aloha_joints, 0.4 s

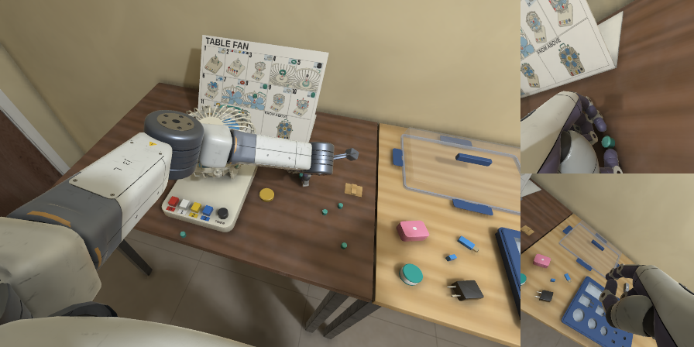R joints 117 111 -64 128 103 -101 19, 280 -451 425, 0 0 -100, 100 0 0, 0, tips 33 78 94, 29 110 121, 5 41 64, -10 38 59, -22 37 54. L joints 72 10 -103 68 40 -74 104, 645 48 1, 0 0 -100, -87 -49 0, 14, tips 17 -27 107, 17 -68 108, 6 -44 74, -10 -40 66, -21 -39 60. Torso joints 684. Base. Head 17 50. Camera 123 22 630, 61 18 -77, 29 -96 0
[1.257, 0.171, -1.801, 1.184, 0.700, -1.289, 1.820, 0.15, 0.017, -0.027, 0.107, 0.017, -0.068, 0.108, 0.006, -0.044, 0.074, -0.010, -0.040, 0.066, -0.021, -0.039, 0.060, 2.050, 1.932, -1.117, 2.230, 1.798, -1.769, 0.333, 0.00, 0.033, 0.078, 0.094, 0.029, 0.110, 0.121, 0.005, 0.041, 0.064, -0.010, 0.038, 0.059, -0.022, 0.037, 0.054, 0.684, 0.000, 0.000, 0.000, 0.293, 0.881]

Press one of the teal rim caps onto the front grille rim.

[1.256, 0.170, -1.802, 1.185, 0.695, -1.294, 1.829, 0.07, 0.017, -0.032, 0.107, 0.017, -0.063, 0.108, 0.006, -0.044, 0.074, -0.010, -0.040, 0.065, -0.021, -0.039, 0.060, 2.050, 1.932, -1.117, 2.230, 1.798, -1.769, 0.333, 0.00, 0.033, 0.078, 0.094, 0.029, 0.110, 0.121, 0.005, 0.041, 0.064, -0.010, 0.038, 0.059, -0.022, 0.037, 0.054, 0.684, 0.000, 0.000, 0.000, 0.293, 0.881]
